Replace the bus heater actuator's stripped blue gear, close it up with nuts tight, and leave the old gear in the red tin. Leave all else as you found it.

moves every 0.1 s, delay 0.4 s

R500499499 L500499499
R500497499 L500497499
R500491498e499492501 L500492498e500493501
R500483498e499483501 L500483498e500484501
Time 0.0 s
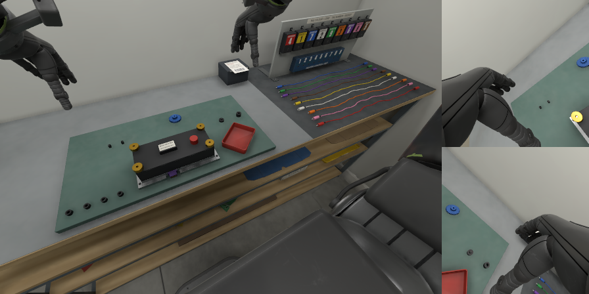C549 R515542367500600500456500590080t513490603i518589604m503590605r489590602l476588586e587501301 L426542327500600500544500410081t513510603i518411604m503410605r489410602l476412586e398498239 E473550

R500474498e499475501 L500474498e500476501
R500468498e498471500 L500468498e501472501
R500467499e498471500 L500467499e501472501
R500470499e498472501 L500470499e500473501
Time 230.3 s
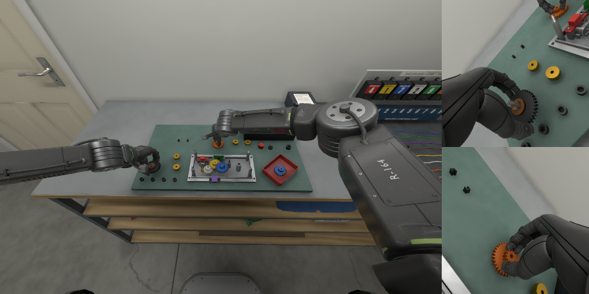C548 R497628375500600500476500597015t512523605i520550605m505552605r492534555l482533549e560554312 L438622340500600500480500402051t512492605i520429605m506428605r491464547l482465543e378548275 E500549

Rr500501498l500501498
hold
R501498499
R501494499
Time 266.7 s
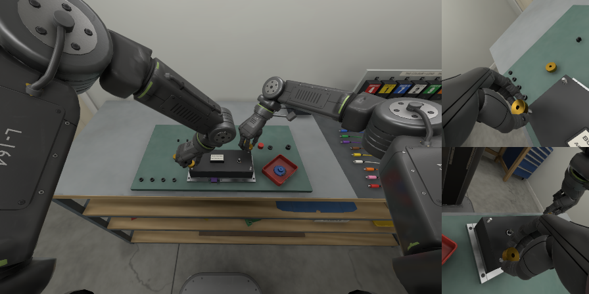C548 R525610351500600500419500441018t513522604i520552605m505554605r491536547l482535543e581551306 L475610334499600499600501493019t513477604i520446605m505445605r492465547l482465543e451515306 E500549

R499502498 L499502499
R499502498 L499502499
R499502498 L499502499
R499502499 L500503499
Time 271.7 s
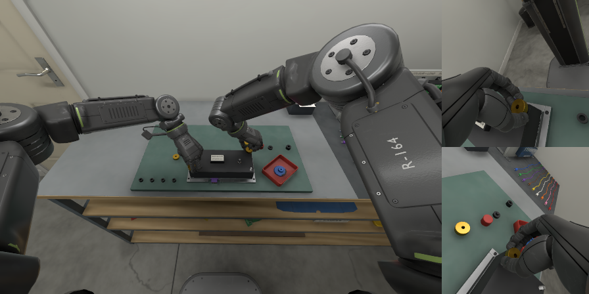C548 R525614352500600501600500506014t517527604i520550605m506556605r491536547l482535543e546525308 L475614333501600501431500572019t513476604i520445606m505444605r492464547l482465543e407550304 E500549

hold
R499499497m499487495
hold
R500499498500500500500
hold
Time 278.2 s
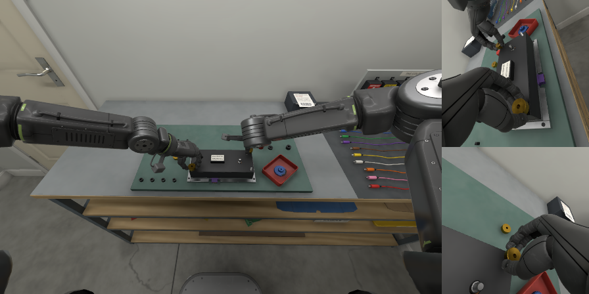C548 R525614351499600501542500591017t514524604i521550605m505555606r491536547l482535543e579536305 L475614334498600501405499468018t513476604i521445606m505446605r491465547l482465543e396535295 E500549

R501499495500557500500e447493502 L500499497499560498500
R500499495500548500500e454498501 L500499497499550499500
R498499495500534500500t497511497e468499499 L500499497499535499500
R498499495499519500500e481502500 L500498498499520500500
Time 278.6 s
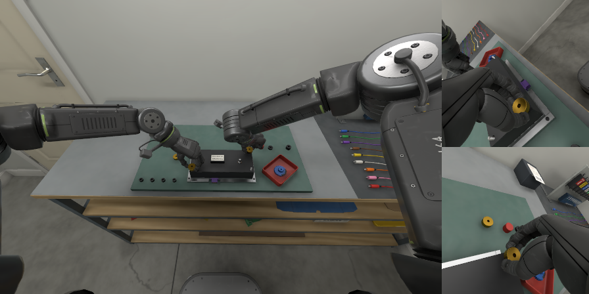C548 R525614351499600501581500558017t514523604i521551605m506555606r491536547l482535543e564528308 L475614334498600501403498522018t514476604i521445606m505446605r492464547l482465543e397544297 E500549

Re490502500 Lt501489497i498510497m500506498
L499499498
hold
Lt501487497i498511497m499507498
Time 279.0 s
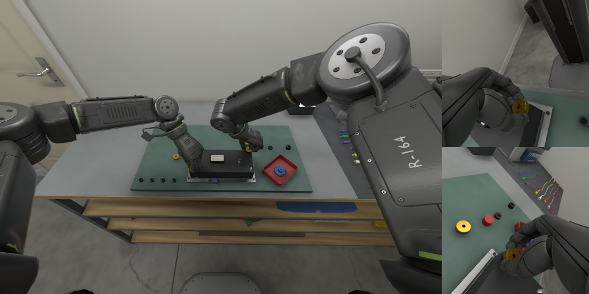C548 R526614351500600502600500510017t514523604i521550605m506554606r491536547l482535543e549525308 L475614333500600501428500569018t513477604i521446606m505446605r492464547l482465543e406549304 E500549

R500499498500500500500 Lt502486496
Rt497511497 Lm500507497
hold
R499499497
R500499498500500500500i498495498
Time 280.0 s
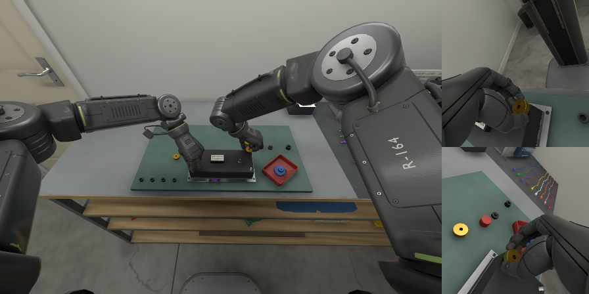C548 R526614352500600503600500505017t513521604i519549605m506553606r491536547l482535543e547525308 L475614334500600500431500573018t512477604i521446606m505446605r492464547l482465543e408549305 E500549

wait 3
R498499495499498500500t499507498i500497499m500494497 L500499498500498500500t502492498i498506498m500504499
R497499493498494500500t500501500i500499500m500499500 L500499498500494500500t500499500i500501500m500501500
R497499493498481500500t500499500i500501500m500501500 L500499498500480500500t500501500i500499500m500499500
R498499494498466500500t499498500i499501500m500501500 L499499498500465500500t500501500i500498500m500498500
R499499495499453500500t499497500i499500499m500501499e527491497 L499499498500451500500t501502500i500498500m500498500e471491481
R499499496499445500500t500497500i499499499m500502499e545501499 L500499498500443500500t501502500i500497500m500497500
R499499497500442500500t500495500i499506499m500507499r500499502l500500501e553505498 L501499499501439499500t501505500i500493500m500494500r500501502l500501502
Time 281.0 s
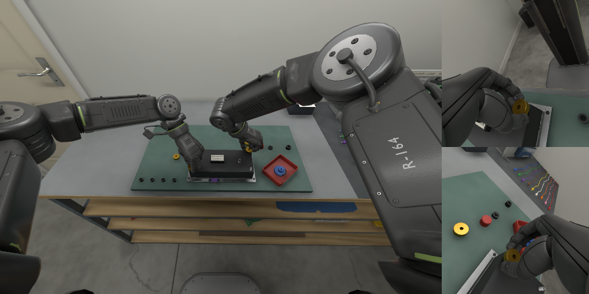C548 R526614351500600501600500509019t514521604i520551605m506555606r491536547l482535543e547524308 L475614333500600500428500570020t512478604i521446606m505445605r492464547l482465543e407549304 E500549

R499500498500441501500t500498500i499506499m499507499r500498505l500498504e555507495 L501499500501439499500t500503500i499494499m500495499r500501503l501502505
R499499499501447501500i499505499m499504500r500500504l500499503e554510493 L501498499501445498500i499496499m500497500l500501504
R499499498501453500500t500501500i500503500m499500500r500500503l501499505e552517493 L501497497500453498500i499499499r500501505e506464496
R500499499501458500500i501500500m500499500r500500502e551523491 L502498496499459498500m500501500l500500501e497492496
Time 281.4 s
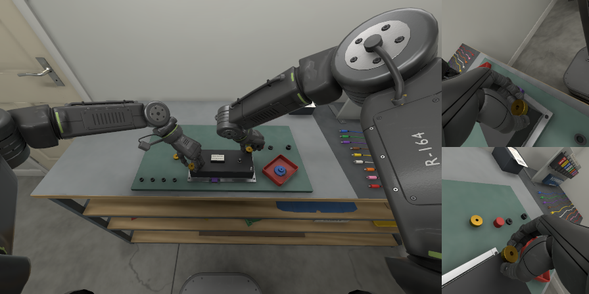C548 R526614351501600500582500558027t513518604i520557606m506558606r491536547l482535543e560523307 L475614334498600500402498521026t512480604i521443606m505441606r492464547l482465543e398544298 E500549

R500500499500455500500l501499503e555530487 L502499497499455499500r500501504l501500501e489522496
R500500499500449500500r500500502e556532483 L501499499501447499500l501500501
R501499499500444500500l500500501e551528480 L501498502502440499500i500501500l500500501
R502499499501441501500r500500502l500500501e542522480 L501497503503437499500r500500501l500500501
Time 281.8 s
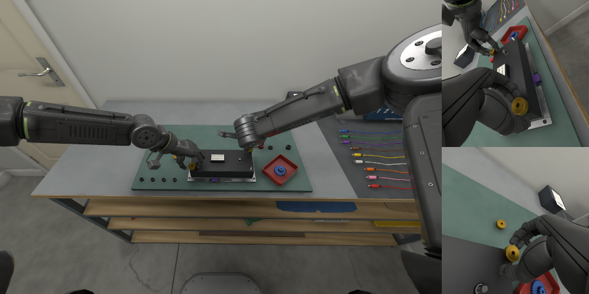C548 R525614351500600500540500592034t513516604i519562605m505563605r491535551l482534546e572525305 L475615334498600501406499466033t512483604i520438605m506437605r492465551l482467547e397533296 E500549

R503499499501443501500e529514484 L502497502503439499500l500500501e527512524
R502499500501447501500e517508490 L501498501502444500500l500500501e537498528
R501498501501450501500 L501499500501447500500l500500501e548482530
R500498502501453502500 L500499500501450500500e556468528
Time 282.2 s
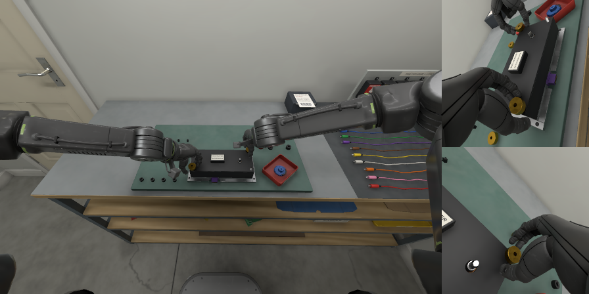C548 R525615351501600499485501599032t513517604i520562605m505562605r491534554l482533549e590534300 L475615333499600498439498421033t512483605i520438605m506438605r492466555l482467548e395541295 E500549

R499498502501454502500 L499499499500451501500e564456523
R500499500501451501500 L499499499500448502500e571452518
R500498498500445501500 L499498500500443502500e574456512
R499498498500441502500 L498498500500439502500e571464506
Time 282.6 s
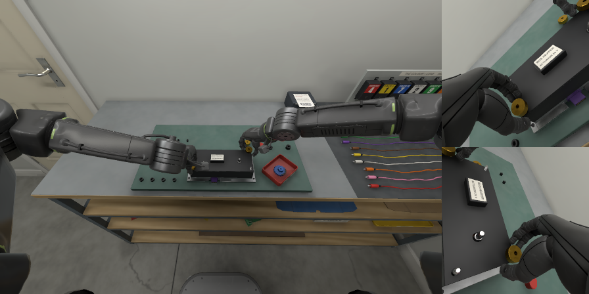C548 R525615351502600499425502566032t513517604i520562605m505562605r491534555l482533550e597538296 L475615334501600500509499400032t512483605i520439605m506438605r492466555l482467549e409540305 E500549

R498498498500440502500 L498498500500437501500e563475502
R497499498500444502500 L499498499500441501500e552485500
R498499498500450501500m500499500 L500498499500447500500t500499500m500501500e540491499
R498499498500463500500t500504500i500496500m500495500e466501516 L501498499500461500500t500495500i500504500m500505500e529495499
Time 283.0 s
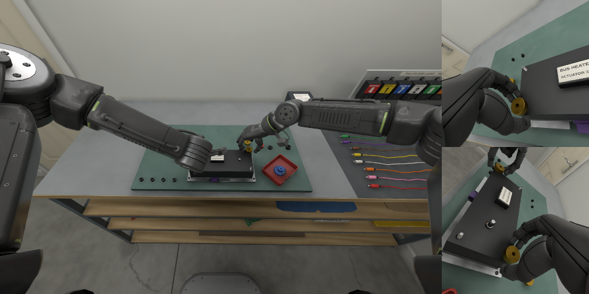C548 R526615351502600500403502522032t513517604i520562605m505562605r491534555l482533550e596547297 L475615334501600500557499418032t512483605i520439605m506438605r492466555l482467550e426528309 E500549

R499499498500478499500 L501498499500477500500
Rt500504500i500496500m500495500 Lt500495500i500504500m500505500e512496498
R500499498500499499500t500499500i500496500m500495500 L499499498500499500500t500496500i500504500m500505500
R500499499500513500500i500496500m500495500e508495497 L499499499500514500500t500496500i500504500m500505500e507492496
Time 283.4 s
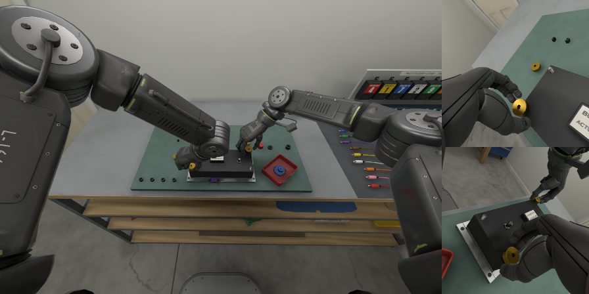C548 R525614351499600500412499453032t513517604i520562605m505562605r491534555l482533550e583554305 L475614334500600500598500479031t512483605i520439605m505439605r492466555l482467550e446521309 E500549

R500499499500529500500i500496500m500495500 L499500499500530500500t500499500i500499500m500501500
R500499499501544500500i500496500m499500500 L499499499500546500500t501494498i499502499m500502498r500500499e492487494
R500499499501554500500i500496500m500501499 L500499498500556501500t501488497i499504499m500504498r500500497l501500498e475493497
R500499499501559500500i500496500m500500499 L500500498500561500500t500484495i499506498m500506497e454505500
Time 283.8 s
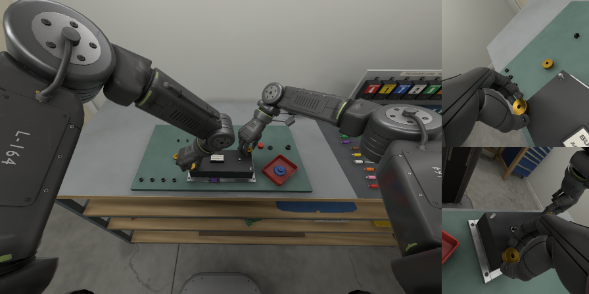C548 R525614351500600500419500442025t513519604i520557605m505556605r491534555l482533550e581554306 L475614334500600501600500492022t512478605i520443605m506444605r492466555l482467550e449520308 E500549

R499499499500560501500t500505500i499499500m500495499 L500500499500563500500e446508499
R499498499500553502500t500510498i498497498m500492498r500500499l500500498 L499499499500555500500i499507499m499508498r500500498l500500498
R499498499501541503500t501515497i498494498m500490497r500500498l501500498e499461495 L499499499501543500500i499507499r500500498e460506495
R500498499501531502500 L500499498501532500500m500507498r500500498l500500498e463510496
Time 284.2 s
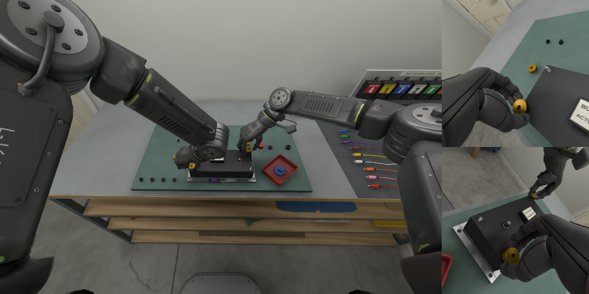C548 R525614351501600501401501489024t513518604i521553605m505556606r491534555l482533550e593548300 L475614334500600500582500443020t514477604i520444605m505445605r492466554l482467549e443516307 E500549

R500498499501526501500t501512497m499491497r500500498l501501498 L500499498500527500500t498486496r500500498l501499498e462515496
R500498499500525500500i499494498r500500498l501500498e467452505 L500499498500526499500e461518495
R500499497500525500500r500500498l500500498e475467503 L499499499500526499500r500500498l500499498e460520493
R500499497499526500500t499511497r500500498l500500498 L499500499500528499500e458522490
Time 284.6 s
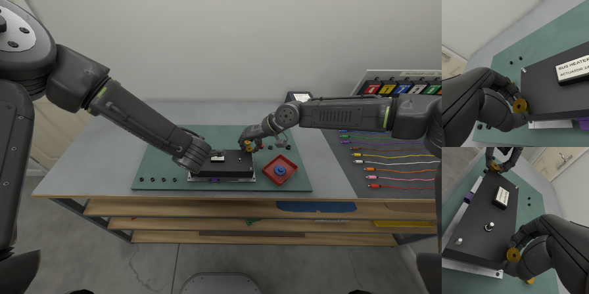C548 R525614351501600500409501541018t513522604i520552605m505555606r491534554l482533549e596539297 L475614334500600500539500408019t514476604i520444605m505445605r492467552l482467547e432517306 E500549

R500499497500528501500e519526498 L500500499500529500500e459524488
R501499499501529501500i499495498m500490496r500500498l500500498e524538498 L500500499500530500500t499487496r500499499l500499499e462524487
R502498500501535500500e520543500 L500499498500535500500e459526483
R502498499501545500500 L500500498500545500500e458528479
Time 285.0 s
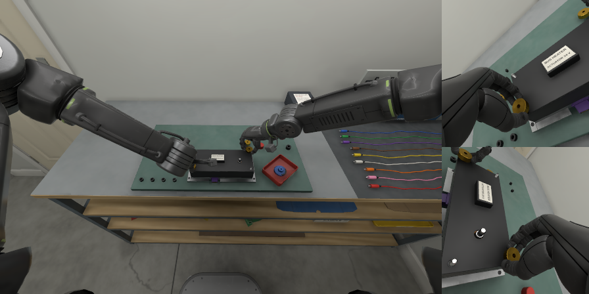C548 R525615351501600500425500566018t514523604i520552605m505555606r491534552l483533547e587524298 L476614334500600500508500400019t513476604i520444605m505444605r492467550l482466545e419522305 E500549

R502498499501552500500t502511497r500501498l500501499 L499500498500553500500e462525478
R501498499501553501500 L499500498500555499500r499499499e475513483
R501498498501551501500e470505518 L500500498500553499500e494492493
R501499497500547500500e466498517 L500499499501547499500e503490500
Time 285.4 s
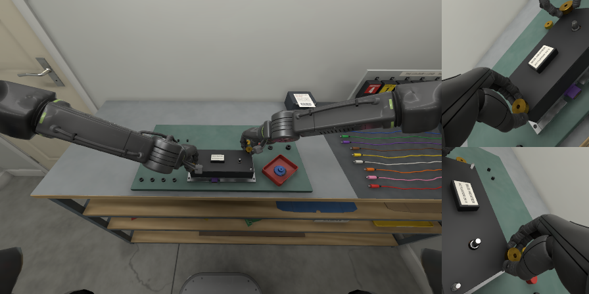C548 R525615351500600500456500590017t512523604i520551605m505556606r492534549l482533544e594536298 L475614334500600500467500405019t512476604i520444605m506444605r492466548l482465543e402532299 E500549

R501499497500542500500e461488516 L500499500501542499500t501488497i499508498m499510497r500499499e501506502
R501499497500539499500e457481514 L500499501501539499500
R501500497499542499500e449474512 L501499499500543499500
R501500497499550499500t499509497r500501499l500501499e438471510 L501499499499552499500
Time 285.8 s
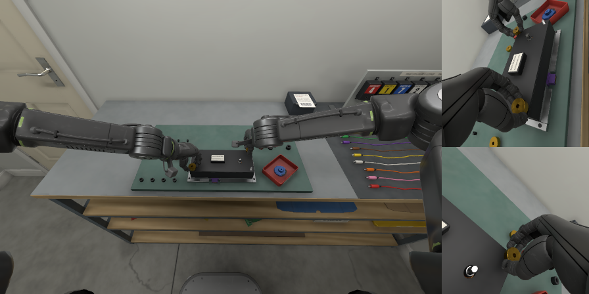C548 R525615351499600500507500600017t514523604i520552605m505555606r492535548l482534543e589539301 L475615333499600499422498437019t511475604i520444605m506443606r491465547l482465543e396535295 E500549

R501499497499557500500e437476507 L501499498499559499500
R501499497500560500500e439486505 L501499498498563499500
R500498496500557500500e445492502 L501499497498559499500
R500498495499548500500t497510497e453495500 L501499497499550499500
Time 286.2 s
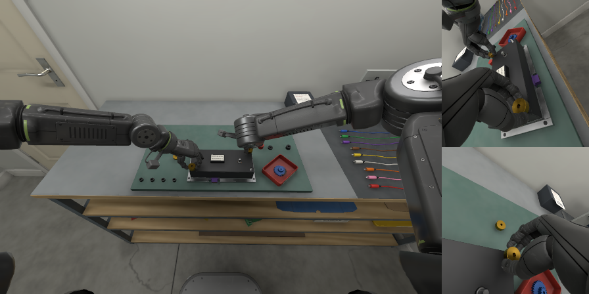C548 R525615351499600501552500585017t514524604i520553605m505556606r492535548l482534543e575534307 L475614334498600501402499481019t513476604i520444605m505445605r491464547l482465543e395539295 E500549

R499498495499534500500e465497499 L501499497499536499500
R498498495499519500500 L501499497499521500500
hold
hold
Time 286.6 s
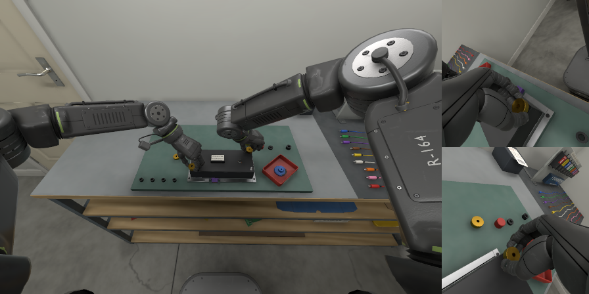C548 R526615351500600501596500529018t515523604i520552605m505555606r492536547l481535542e552526308 L475614334500600501416499554018t513476604i520444605m504445605r491464547l482465543e405549303 E500549

Lt498491497i500505498m501505498
hold
hold
Rt496510497 Li499504499
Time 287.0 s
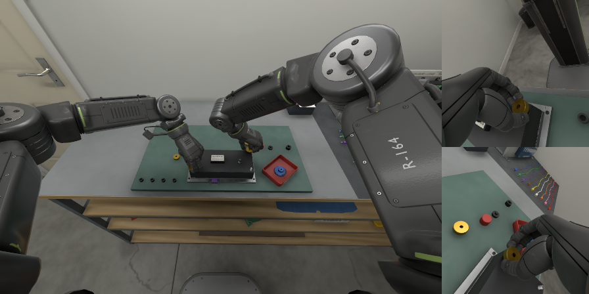C548 R526614351500600501600500506018t514523604i520552605m505555606r492536547l481535542e547526308 L475615333501600500431500573019t513476605i520445605m504445605r491464547l482465543e408550305 E500549

hold
hold
L501499498
hold
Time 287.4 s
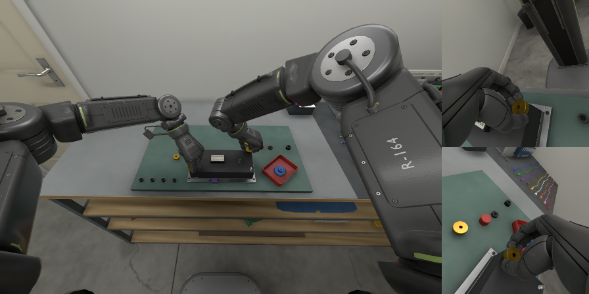C548 R526614351501600501600499506018t514523604i520552605m505555606r492536547l481535542e547526308 L475615333500600500431500573019t512477604i520445605m505445605r491464547l482465543e408550305 E500549

hold
R500499498500500500500
hold
hold
Lt501489498
R501499498500500500500
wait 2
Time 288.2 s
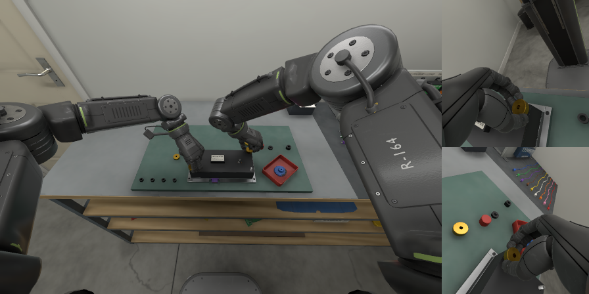C548 R526614352501600502600499506018t513523604i520552605m505555606r492536547l481535542e547526308 L475615333500600500431500573019t512477604i520445605m505445605r491464547l482465543e409550305 E500549

hold
Ri499496499m500490495
R500499497500499501500t499506499i500498500m500495498 L500499498500499500500t500495499i500502500m500503499
R499499495499498501500t500501500i501500500m500500501 L500499498500497500500t500499500i500500501m500501500
R498499495498489501500t500499500i500501500m500501500 L501499498501488500500t500501500i500499500m500499500
R498499495498474501500t499498500i499501500m500502500 L501499498501473500500t500501500i500498500m500498500
R499499496499459501500i499501499m500502499e508493499 L500499498500458500500t500502500i500497500m500497500e474493483
R500499496499448500500t499497499i499501499m500502499e532491497 L500499498500446500500t501502500i500497500m500497500
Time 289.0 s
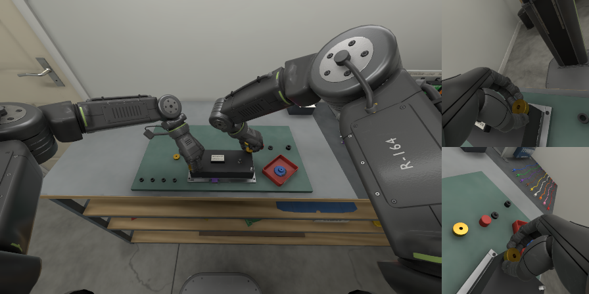C548 R526615352501600502600499506018t513522604i520552605m505555606r492536547l481535542e547526308 L475615333500600500431500573020t512477605i520445605m505445605r491464547l482465543e409550305 E500549

R500500497499443500500t500496500i499505499m500505499r500500502l500499503e550501498 L500499498500441500500t501505500i500496500m500495500r500500502l500502502
R500499498500441501500t500497501i499506500r500499503e558507497 L500499499500438499500t501503500r500501503l500501502
R500500499500444501500i499505500r500498506l501498505e558512495 L501499499501441499500r500502506l500502505
R500499499501450501500i500503500l500499502e556517493 L501498498500448498500i500499500r500500504l500500503e502461494
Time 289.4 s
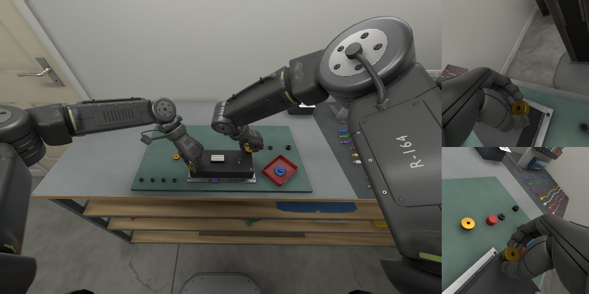C548 R526615351500600501596500529023t513521604i521556605m505557606r492536547l481535542e549523307 L476614333500600501415499553024t511480605i520443605m506443605r491464547l482465543e403549302 E500549

R500499498501456500500i501500500m501500500r500500503e553522492 L502497496500456498500r500500503l500500502e499483495
R501500498500457500500r500500502l500500501e554528489 L503498496499456498500r500500502l501500501e490514494
R500500499500452500500r500500502e556532484 L502499499500449499500l500500501e489531498
R501500500500446501500e555532480 L501499502502442499500r500500502l500500501
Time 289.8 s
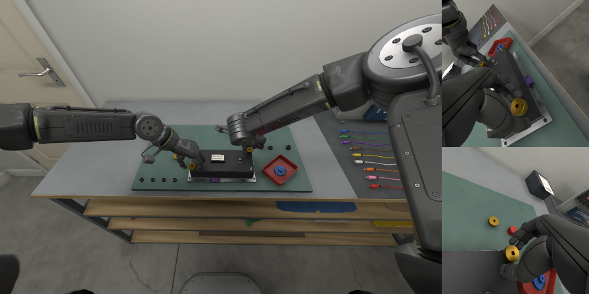C548 R525615351500600500557500582032t512517605i519562605m505562605r492535550l482534546e566523306 L475615334498600501401498486032t512483605i520439605m506438605r492465550l482466545e396539296 E500549

R502499499500442501500l501500501 L501498503503438499500l500500501
R503499499501442501500r500500501l501500501e532513483 L501497502503438499500e523517520
R502499499501446501500l500500501e521510488 L501497501502442499500r500501501e533504526
R501499500501449501500l500500502e511508494 L500498500501446500500l501500501e543488529
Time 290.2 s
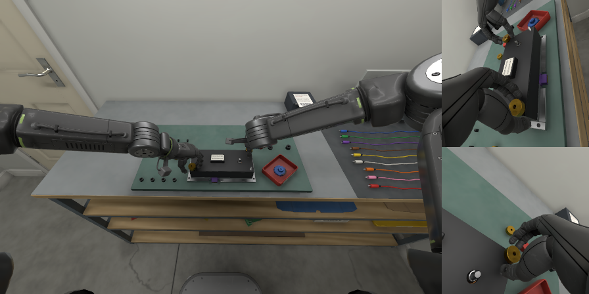C548 R525615351501600499508500600032t512517605i520562605m506562605r492534554l482533548e584531303 L475615333498600498422498438033t512484605i520439605m506438606r492466553l482467548e394538295 E500549

R500499501501452501500 L500499500501449500500e552473529
R500498502501454501500 L500500500501450501500e563457527
R500498501500453501500 L499499500500449501500l500501501e571449521
R500498500500448501500 L499498500500445502500e576449514
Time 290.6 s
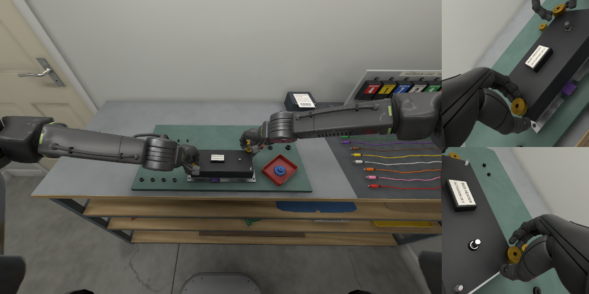C548 R525615351501600499445502583032t512517605i520562605m506562605r492534555l482533549e596537297 L475615334500600499481500402033t512484605i520439605m506438605r492466555l482467549e399545300 E500549

R499499498500443502500 L498498500500441502500e574460508
R498499498500440502500 L498498499500438502500e569469503
R498499498500442502500 L499498499500439501500e563474498
R498498498500447501500 L499498499500444501500e552483497
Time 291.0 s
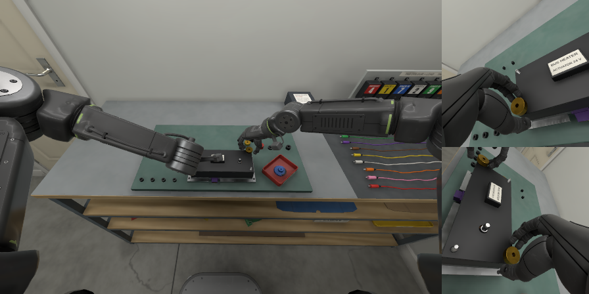C548 R526615351502600500410502543032t512517605i520562605m506562605r492534555l482533550e598543296 L476615333502600500538499407033t512484605i520439605m506438605r492467555l482467550e418534308 E500549

R498499498500457500500t500506499i499497500m500496500e463504518 L500497499500455500500t500494500i500505500m500505500e538491497
R499498498500472500500i499496500m500495500 L501498499500470500500t500493500
R499499499t500506500e482495509 Lt500493500i500505500m500506500
Rt500499500i500496500m500495500 L500499499500496500500t500494500i500506500m500506500
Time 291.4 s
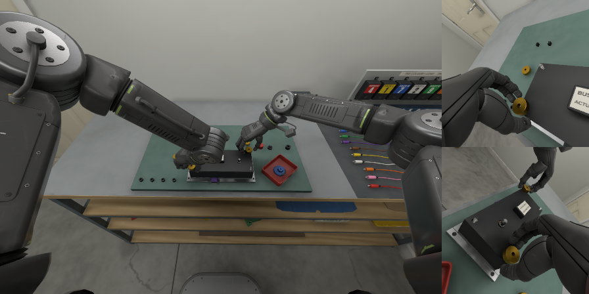C548 R525615351500600500402501478032t512517605i520562605m506562605r492534555l482533550e590553301 L475615333500600500588500452033t512484605i520439605m506438605r492467555l482468550e440522309 E500549

R499499499500507499500i500496500m500495500 L499499499500507500500t500499500i500501500m500506500
R499499498500522499500m500495500 L499499499500523500500t500496499i499502499m500502499
R500499498500538500500i500496500m500495500 L499499499500539500500t501490497i499505498m500503498r500499499l500500499e497485494
R500499499501550500500i500496500m499500500 L500499499500552500500t501486496i499506498m500503498r500500497l501500498e483489496
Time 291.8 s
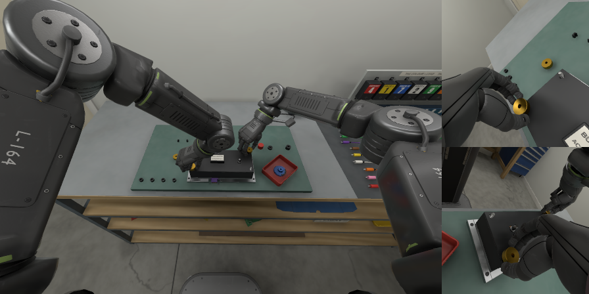C548 R525615351499600500418499443025t513520604i520558605m506558605r492534555l482533550e581554306 L475614333500600500600500492023t512478605i520443606m506443606r492467555l482468550e450519308 E500549

R501499499501557500500 L500500498500560500500t501486496m500504498e463500500
R500499499501560501500t500502500i500501500m500497499 L500500498500563500500t500485496i499507499m499505498l501500498e446510501
R499499499501557502500t501508499i499497499m500493498r500500499l500500499 L500499499500559500500t500485495i499508498m499507497r500500498l501500498
R499499499500546503500t501513497i499494498m500490497r500500497l500500498e504462493 L500499499501547500500t500485495i499509498r500500498e458506495
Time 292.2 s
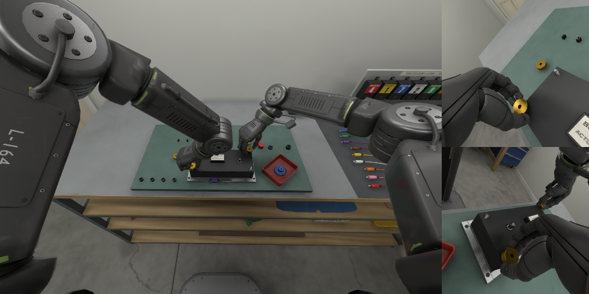C548 R525614351500600500409500460023t513518604i520554605m506554606r492534555l482533550e586552304 L475614334500600500596500472020t513478605i520444605m506445605r492466555l482468550e449517307 E500549

R500499498500535502500t501515496i499493498m499490496l501500498 L500499499501536500500r500500498l500500498e463508495
R500499498500527501500l501500498 L500499498500529500500r500500498l500500498e463513496
R500499498500524500500t501513497r500500498l501500498e470453505 L500499498500526500500r500500498e463516495
R500498498500524500500t501510498i499495499m500491497r500500498e470460504 L500499499500525499500e463518494
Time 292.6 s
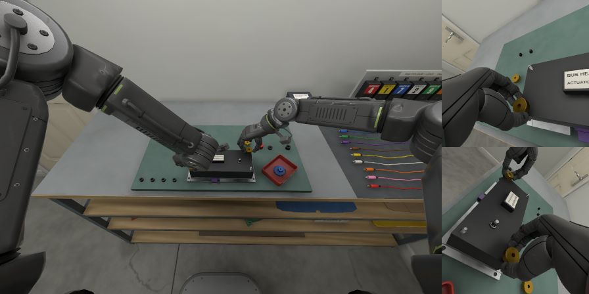C548 R525615352502600500403502525021t513520604i520554605m506555606r492534555l482533550e596544298 L475615334500600500555500417019t513475605i520443606m505445605r492467552l483468548e436518307 E500549

R500499497500525500500i499496499m500492497r500500498l500500498 L500499499500526499500r500499498l500499498e462522492
R500499497500527500500r500500498l500500498e511515499 L501499499500528500500e461522490
R500499498500529501500t501511497i499495498m500490496r500500498e524534498 L501499498500530500500e460524487
R501498499501531501500t503513496i500494498m500488495r500500498l500500498e523542498 L501499498500531500500e461524485
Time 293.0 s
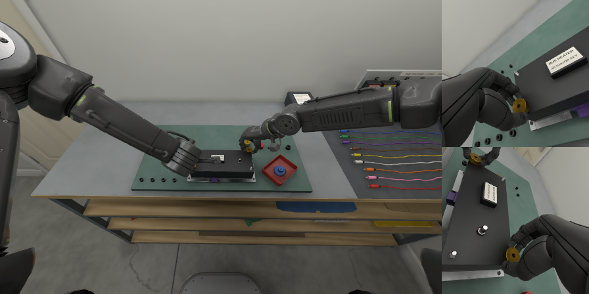C548 R525615351500600500419500558019t513522604i520552605m505554606r492534552l483533548e591529298 L475615334499600500519500402018t513475604i521444605m504445605r492467550l482467545e423521306 E500549

R502499499501540501500r500501498 L501499498500540499500m501507498r499499499l500499499e458527480
R502498499501550500500m499487495l500501499 L500499498500550500500e461527478
R501498499501554500500t504513497l500501499 L500499498500555500500e468520480
R501498498501554500500 L500500497500556499500e487500489
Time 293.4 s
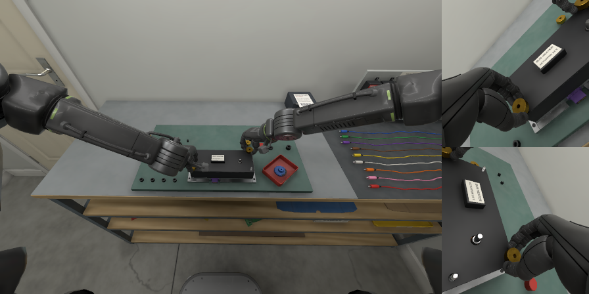C548 R525615351501600500439501579019t511522604i519552605m505555606r492534550l482533545e591528297 L476615334500600500487500401018t512475604i521444605m504445605r492466548l482467544e411528303 E500549

R501498497501550500500i498494498r499501499l500501499e469507518 L500500498501552499500m500508497r500499499l500499500e500489497
R501499497500546500500e464496517 L501499499501546499500e502498501
R500500497500542500500e459485515 L501499500501542499500
R500500497499542500500e452476513 L501499499500543499500
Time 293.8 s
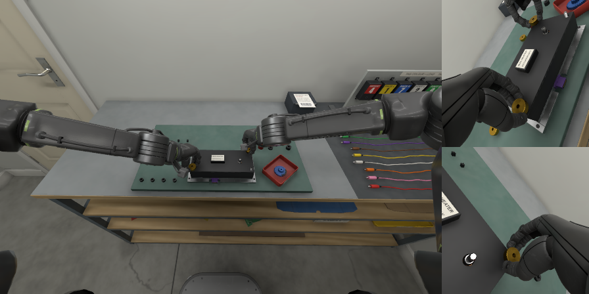C548 R525615351500600500493500600018t513522604i520552605m506555606r492535548l482534544e590538301 L475615333499600499433498426018t511475604i521445605m505444605r491465547l482466543e396536295 E500549

R500500497499548500500e441471511 L501499498500550499500
R500499497499555500500e434472508 L501499497500558499500
R500498496500560499500t500512497i499492498r500501500e435482506 L501499497500563499500
R499498496500559499500e441493504 L502499497499562498500
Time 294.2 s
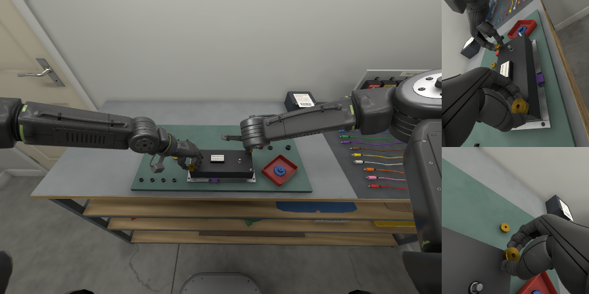C548 R525615351499600501538500592018t514523604i520553605m506555606r491535547l482535543e580537305 L475615334499600500406499465018t512475604i521445605m505445605r491464547l482465543e396535295 E500549

R499498496500551500500e451496501 L502498497499553499500
R498498496499539501500t499513496e461499500 L502498497500541499500
R498498496499524501500e476500499 L501498497500525500500t503484496i498507498
hold
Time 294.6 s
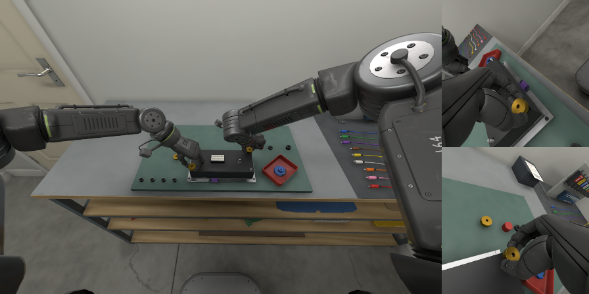C548 R526615351499600501583500555018t515523604i520553605m506554606r491535547l482535543e561528308 L475615334499600501403498526018t511475604i521445605m505444605r491464547l482465543e399547299 E500549

hold
hold
hold
R500499498500500500500 L500499498500500500500
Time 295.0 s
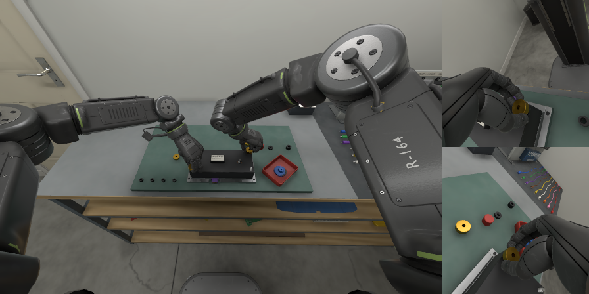C548 R526615351500600501600500508018t513523604i520553605m506555606r491536547l482535543e547526308 L475615333501600500430501571019t512477605i520446605m505446605r491464547l482465543e408550305 E500549

hold
hold
hold
R499499497499499501500t500510498i499496499m499491497 L500499498501498501500t502487497i499504499m500504499
R498499496499495500500t500503499i500499499m500497499 L500499498502494501500t500495499i500501500m500501500
